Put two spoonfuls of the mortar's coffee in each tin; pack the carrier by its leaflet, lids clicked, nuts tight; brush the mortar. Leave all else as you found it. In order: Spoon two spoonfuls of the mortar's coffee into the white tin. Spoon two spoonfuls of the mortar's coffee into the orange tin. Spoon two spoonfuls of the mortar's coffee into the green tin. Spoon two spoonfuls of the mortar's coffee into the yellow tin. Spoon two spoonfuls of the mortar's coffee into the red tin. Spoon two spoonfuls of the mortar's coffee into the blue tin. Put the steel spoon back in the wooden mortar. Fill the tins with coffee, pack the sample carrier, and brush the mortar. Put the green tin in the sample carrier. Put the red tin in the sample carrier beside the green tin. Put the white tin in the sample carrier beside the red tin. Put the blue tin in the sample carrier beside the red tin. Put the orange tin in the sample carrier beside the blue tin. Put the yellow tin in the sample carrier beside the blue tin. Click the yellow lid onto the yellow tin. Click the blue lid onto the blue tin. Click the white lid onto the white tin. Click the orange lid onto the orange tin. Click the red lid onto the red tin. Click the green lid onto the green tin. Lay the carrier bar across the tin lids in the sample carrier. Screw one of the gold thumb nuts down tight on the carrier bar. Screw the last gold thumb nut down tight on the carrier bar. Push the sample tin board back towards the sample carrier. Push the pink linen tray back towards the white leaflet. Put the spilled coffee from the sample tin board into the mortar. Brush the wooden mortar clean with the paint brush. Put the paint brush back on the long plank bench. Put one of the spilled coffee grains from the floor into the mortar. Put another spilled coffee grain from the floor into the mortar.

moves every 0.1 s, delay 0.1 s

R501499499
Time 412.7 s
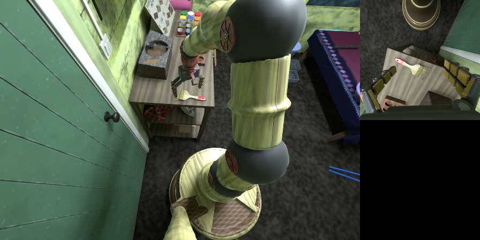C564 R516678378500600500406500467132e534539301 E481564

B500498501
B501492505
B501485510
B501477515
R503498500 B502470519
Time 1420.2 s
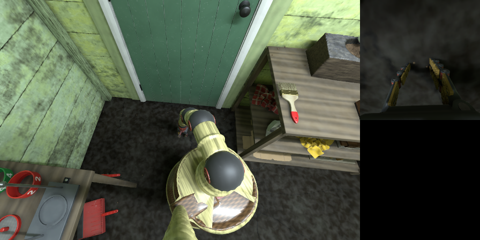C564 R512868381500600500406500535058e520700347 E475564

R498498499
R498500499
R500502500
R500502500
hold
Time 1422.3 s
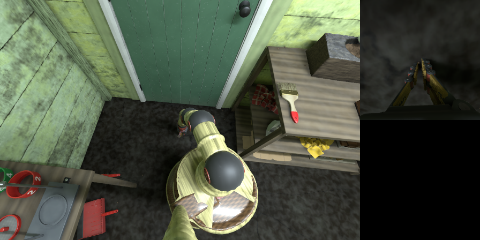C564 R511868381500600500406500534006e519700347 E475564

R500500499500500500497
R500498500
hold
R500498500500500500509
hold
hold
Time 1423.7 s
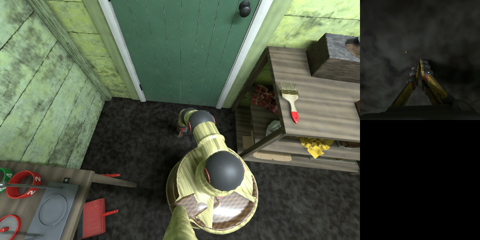C564 R511868381500600500406501534003e519700346 E475564

hold
hold
hold
hold
R500496499
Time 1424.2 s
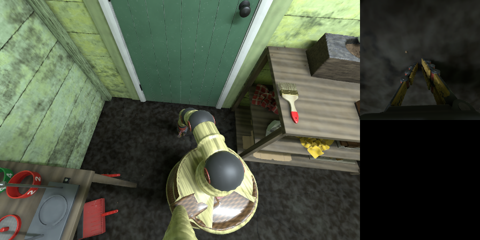C564 R511868381500600500406501534024e519700347 E475564

R500491499
R500483500
R500476501
R500477500
R500482500500500500500
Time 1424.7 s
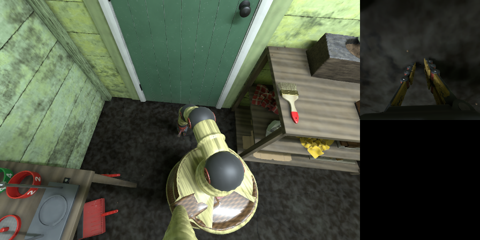C564 R511860380500600500406500534026e518690351 E475564

R500489500
hold
R500498500
hold
R500498500500500500497
R502504503
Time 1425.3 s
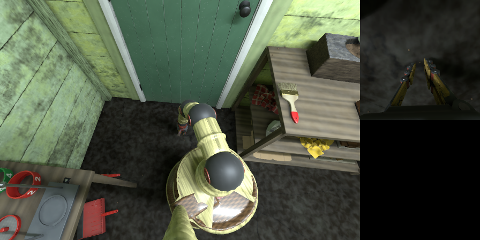C564 R511857381500600500406500534026e518687352 E475564

R504513507
R504518507
R503518504
R501515502
R500512500
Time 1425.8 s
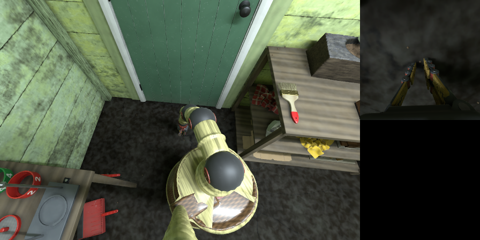C564 R513865383500600499406501534023e521699348 E475564

R500507500
hold
hold
R500501499500500500490
R500501499500500500490
R500501499500500500490
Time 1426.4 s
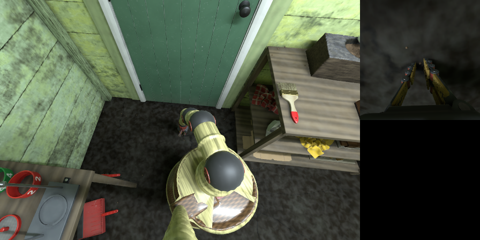C564 R513868384500600500406500534023e521701347 E475564

hold
R500501499500500500490
R500501499500500500492
hold
hold
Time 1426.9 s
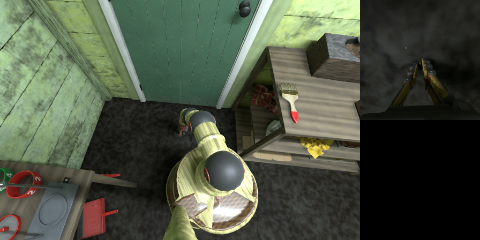C564 R513868384500600500406500534013e521701347 E475564

hold
hold
hold
R501499500500500500497
hold
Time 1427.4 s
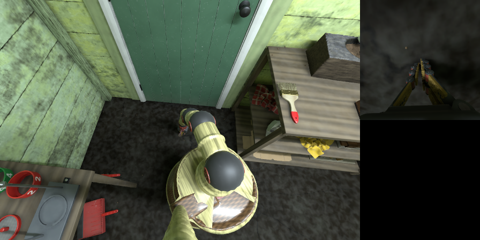C564 R513868383500600500406500534003e521701347 E475564

R500499500500500500504
R500497499
R500491500
R501485498
R505484489
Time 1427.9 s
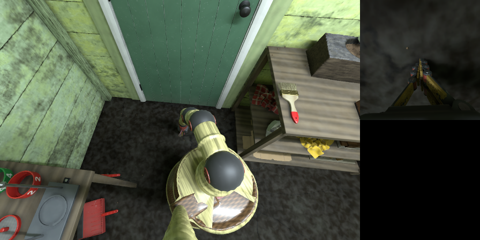C564 R513866383500600500406500534000e521700347 E475564

R509489476
R509494475
R507496482
R504498490
hold
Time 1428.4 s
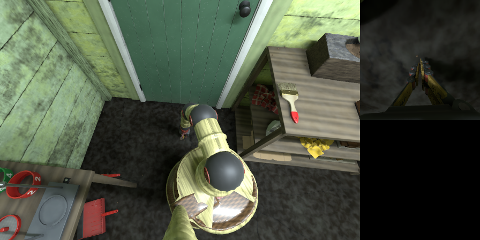C564 R517863373500600500406500534004e521691350 E475564

hold
hold
R500504500
R500510499
R500513498
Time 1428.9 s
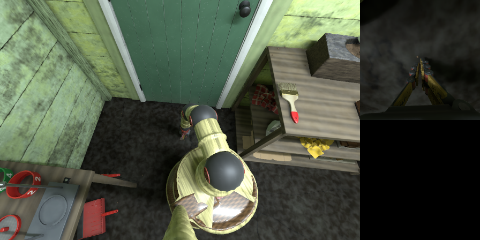C564 R517864373500600500406500534004e521692349 E475564

R499511500
R500506500
hold
R500500500
hold
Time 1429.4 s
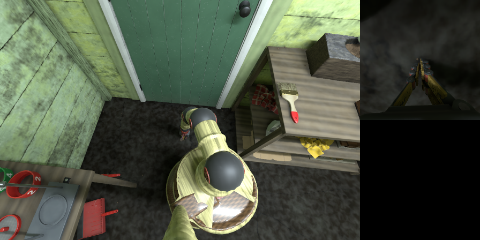C564 R516868373500600500406500534004e522698347 E475564

R500500500500500500524
hold
hold
hold
hold
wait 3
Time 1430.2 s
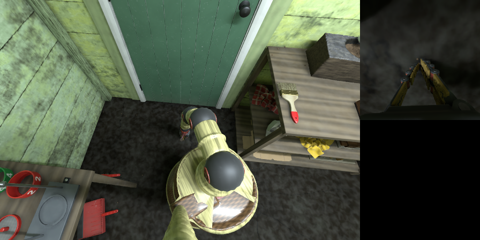C564 R516868373500600500406500534025e522698347 E475564

hold
R500498500
R500495500
R500495494
R499497487
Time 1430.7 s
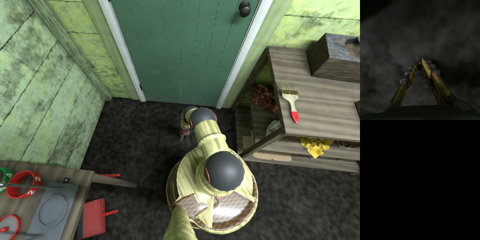C564 R516867373500600500406500534027e521696347 E475564

R499501488
R499503496
R500502500
hold
hold
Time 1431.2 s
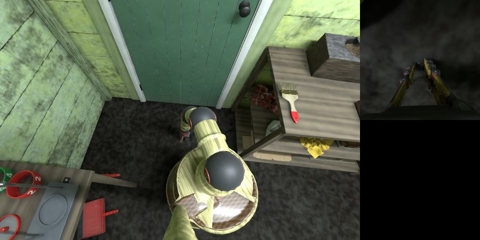C564 R516868370500600500406500534028e521696347 E475564

R500502500500500500490
R500502500500500500490
R500502500500500500490
hold
R500502499500500500480
hold
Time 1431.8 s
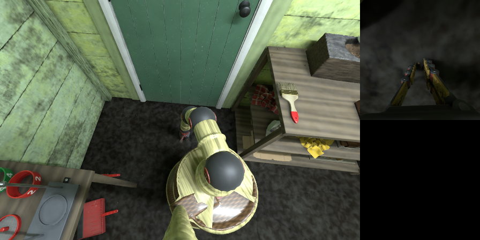C564 R516868370500600500406500534017e521697347 E475564

hold
hold
hold
hold
hold
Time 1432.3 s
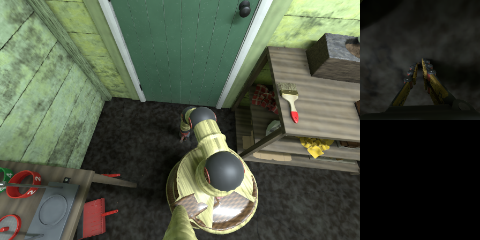C564 R516868369500600500406500534005e521697347 E475564

hold
R500497500
R500490500
R500478501500499500500
R500462502500498500500
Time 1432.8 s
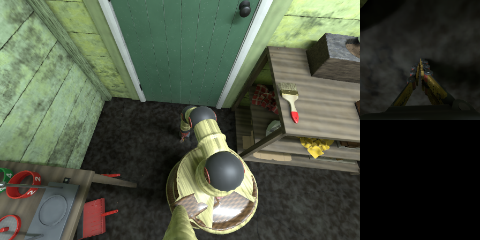C564 R516866369500600500406500534002e521695347 E475564

R500449500500497500500
R500440500500495500500
R501437500499495500500
R501438500499495500500
R502439500499495500500
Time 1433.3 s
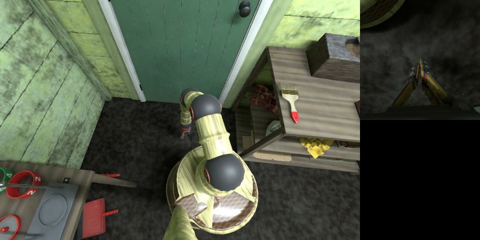C564 R516833369500600501403500526002e518660357 E475564

R506438501499495500500
R510437503499495500500
R513439503499496500500
R515441503499497500500
R518441503498497500500
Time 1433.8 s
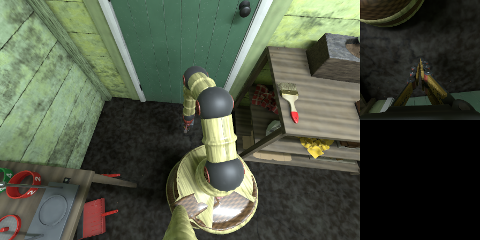C564 R522800370500600501402499518002e523627359 E475564

R520439504498497500500
R521441505499497500500
R521445506499497500500
R522446509
R524443512499499500500
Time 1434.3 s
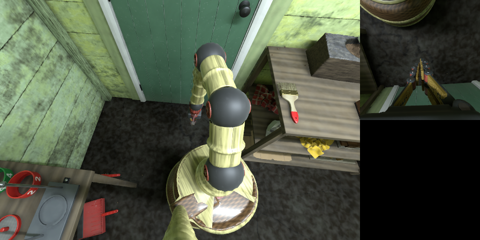C564 R533770374500600501401500513002e534597354 E475564

R527442515
R528443516499499500500
R530444519
R531445520
R532446520499501499500
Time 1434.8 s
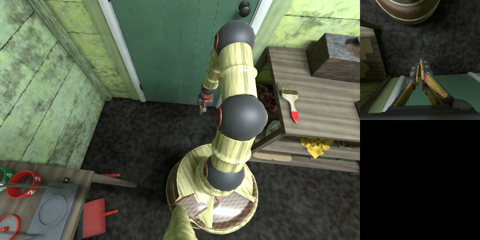C564 R548740383499600500401499512002e545574342 E475564

R534447521500502499500
R535448522500503499500
R537449522499504500500
R538450522499505500500
R540451521500506499500
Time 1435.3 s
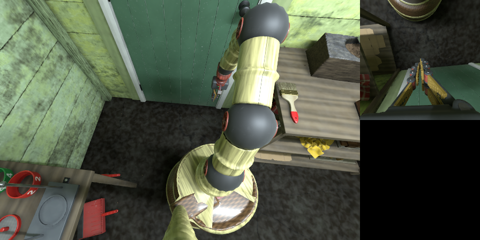C564 R567713394499600500402499518002e555560332 E475564

R542452521500507499500
R543453520500507499500
R544455519499507499500
R545456518499507500500
R547457517501507500500
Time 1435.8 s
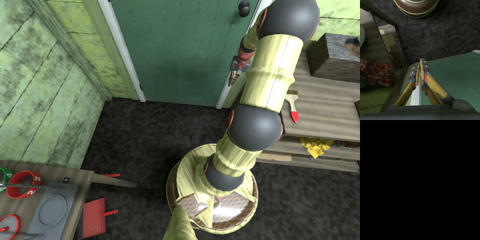C564 R590688405499600500405499530002e563554327 E475564

R548457516502507499500
R546456513503507498500
R545454512505507497500
R545454510506507496500
R546455508506506496500
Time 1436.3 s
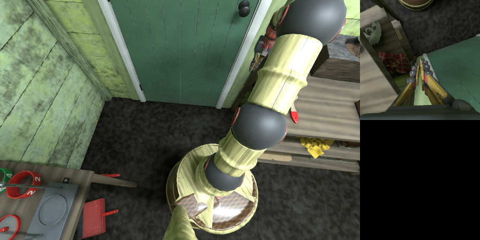C564 R613667412502600506409499542002e569552324 E475564

R547456508506506496500
R548457507506506497500
R549459505506507496500
R550460504506507495500
R551462503506506495500
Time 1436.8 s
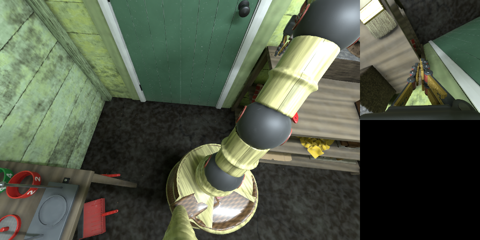C564 R643643416510598517415500553002e577550320 E475564

R553464501507506495500
R555467499507507495500
R556470498507507495500
R558475497507507494500
R560480495507507494500
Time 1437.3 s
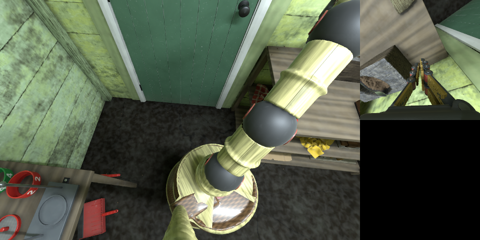C564 R673626416521594527423500563002e588554319 E475564

R561486493507507494500
R561493491507507493500
R561498490507507492500
R561498488507507492500
R558500488506507493500
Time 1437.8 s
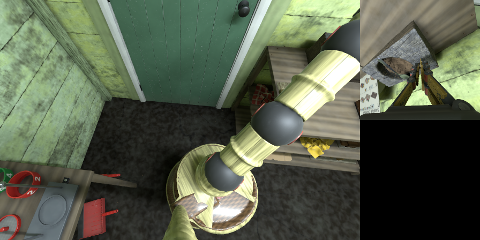C564 R707623411535587534431500573002e602564319 E475564

R553501489506506493500
R539505493505504494500
R521508497503502496500
R507507500
R501502500
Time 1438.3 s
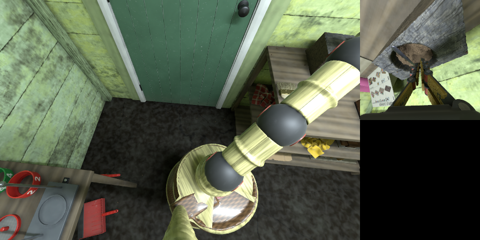C564 R724627409544582536436500577002e610572319 E475564

hold
hold
hold
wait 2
R497498497
hold
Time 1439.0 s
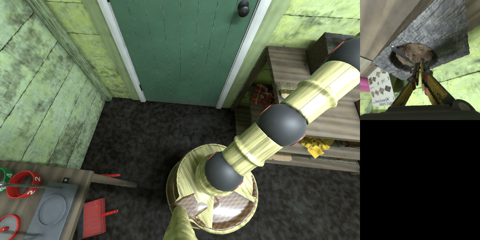C564 R724627408544582537436500577002e610571319 E475564

hold
hold
hold
R499498498501500500522
hold
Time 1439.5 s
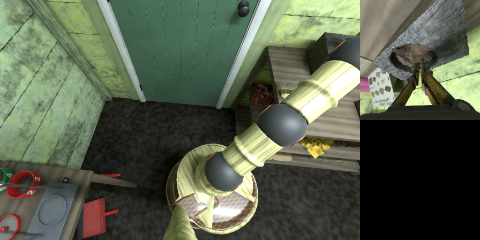C564 R724627408544582537436500577002e610571319 E475564

hold
hold
R500499499
hold
hold
